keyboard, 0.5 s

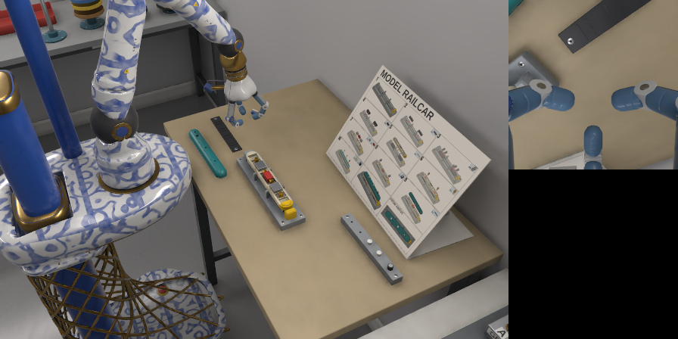R -51 851 1161, 13 99 2, 63 -10 77, 37, tips 0 -27 133, 23 13 133, -23 13 133. Base. Camera 950, -2 67 74, 100 3 0

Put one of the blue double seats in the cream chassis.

> a34 f35 w113 k2 q17 l5 x1
